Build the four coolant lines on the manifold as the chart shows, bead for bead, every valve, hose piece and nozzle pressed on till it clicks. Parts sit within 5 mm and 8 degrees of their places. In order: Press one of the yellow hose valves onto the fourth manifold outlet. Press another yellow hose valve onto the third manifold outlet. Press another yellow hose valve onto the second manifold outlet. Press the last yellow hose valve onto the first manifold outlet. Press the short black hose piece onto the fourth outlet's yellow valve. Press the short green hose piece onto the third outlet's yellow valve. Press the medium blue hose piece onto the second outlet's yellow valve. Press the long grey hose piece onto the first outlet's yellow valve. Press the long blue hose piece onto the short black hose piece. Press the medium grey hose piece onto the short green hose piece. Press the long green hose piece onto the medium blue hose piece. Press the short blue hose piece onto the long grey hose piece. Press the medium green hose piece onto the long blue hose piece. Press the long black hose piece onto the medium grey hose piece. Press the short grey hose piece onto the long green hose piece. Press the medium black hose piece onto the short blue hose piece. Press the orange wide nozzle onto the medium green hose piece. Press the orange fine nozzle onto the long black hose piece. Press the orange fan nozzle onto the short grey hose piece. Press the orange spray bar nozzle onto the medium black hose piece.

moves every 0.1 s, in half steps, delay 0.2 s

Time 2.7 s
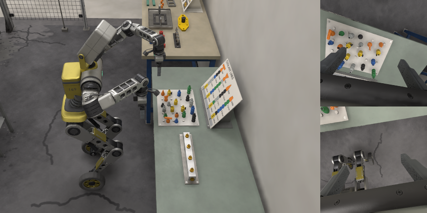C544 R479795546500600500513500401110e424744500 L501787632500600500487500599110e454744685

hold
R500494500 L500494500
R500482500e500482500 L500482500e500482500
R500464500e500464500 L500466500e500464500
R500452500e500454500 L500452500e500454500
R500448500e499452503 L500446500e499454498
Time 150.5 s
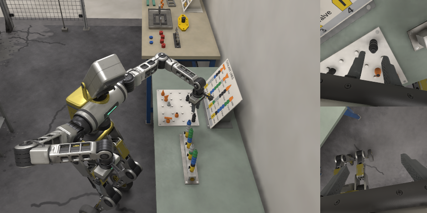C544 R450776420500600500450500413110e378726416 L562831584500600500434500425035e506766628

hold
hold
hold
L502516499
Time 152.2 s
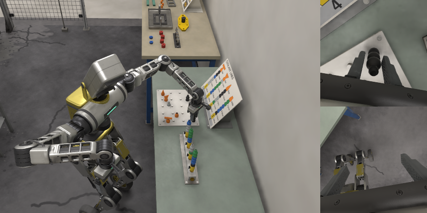C544 R450776420500600500450500413110e378726416 L563848584500600500434501425035e509768625

hold
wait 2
L500484500
L500466500
L501438497
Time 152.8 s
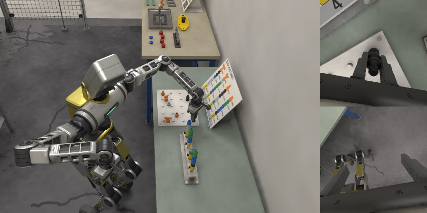C544 R450776420500600500450500413110e378726416 L563848584500600500435501424024e509768625

L499414494500498500500
L497398484
L495396471501496502500
L494402454501496502500
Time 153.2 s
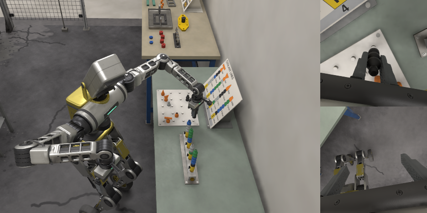C544 R450776420500600500450500413110e378726416 L563836583501600500435501424024e507766627

L493410439500496500500
L491422425
L487434413501496502500e538474458
L486446405e543468446
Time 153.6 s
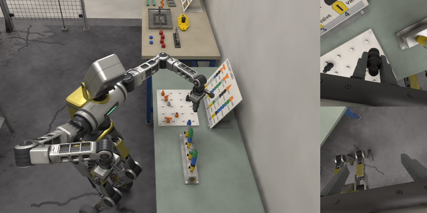C544 R450776420500600500450500413110e378726416 L561812572501600500437501422024e512762623

L486454400500496500500
L485460399498496501500
L486462396498496501500
L486462396
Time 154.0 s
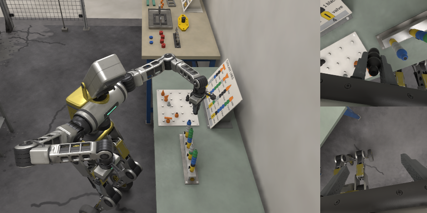C544 R450776420500600500450500413110e378726416 L558802554500600501439501421024e519757613

L486462396499496498500
L486462396499496498500
L486468396500496500500
L486482396
